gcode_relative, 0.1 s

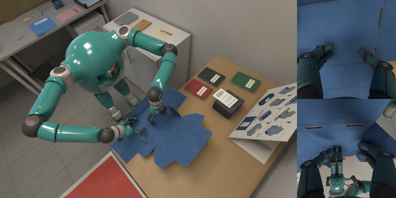R 514 -83 845, -5 71 -70, -100 -7 0, 65, tips 0 -42 146, 12 41 146, -12 39 147. L 552 36 819, 1 -1 -100, 9 100 -1, 66, tips 0 42 145, 12 -41 146, -12 -41 146. Base. Camera 909 -209 1678, -48 28 -83, 67 73 -14

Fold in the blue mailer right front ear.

T1 G91 G1 X13.2 Y-19.0 Z-1.7 A-0.1 B0.0 C-1.1 S65.1
T1 M100 (middle) 0.0 1.0 -0.1
T2 G91 G1 X0.0 Y0.0 Z0.0 A0.0 B0.0 C0.0 S66.6
